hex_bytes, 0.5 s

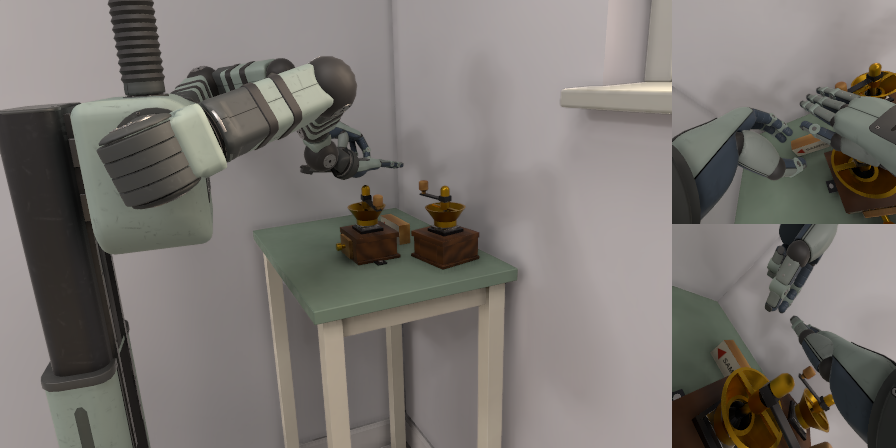R 69 281 1211, 31 89 32, 66 -45 60, 23, tips 46 88 62, 23 120 81, 4 126 89, -15 122 82. L 36 227 1271, 21 94 -26, -80 1 -61, 34, tips 13 -16 104, 20 -62 106, 5 -63 106, -8 -34 55. Base. Camera 429, -2 28 96, 100 7 0

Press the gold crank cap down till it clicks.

82E7DA8907DD7C27FAB6D8008008008008008008008008008008008006766F976890386E4FC937800800800800800800800800800800800800800800800
